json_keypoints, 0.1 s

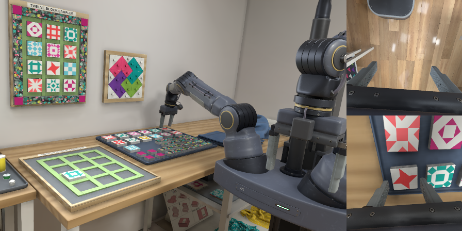R -155 -814 43, 1 -15 -99, 100 5 1, 63. L 414 162 229, 0 0 -100, 0 100 0, 110. Base. Camera 955 332 421, -70 -69 -19, -71 70 9
{"right": {"points": [-156.3, -796.1, 161.2, -196.2, -815.8, 42.3, -113.3, -811.7, 42.8]}, "left": {"points": [413.9, 162.3, 349.3, 413.8, 227.4, 229.4, 413.8, 97.4, 229.2]}, "base": [0.0, 0.0, 0.000]}

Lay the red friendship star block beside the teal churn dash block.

{"right": {"points": [-156.1, -795.9, 156.8, -196.0, -815.6, 37.8, -113.1, -811.5, 38.3]}, "left": {"points": [414.0, 162.4, 349.3, 413.9, 227.4, 229.3, 413.9, 97.4, 229.3]}}
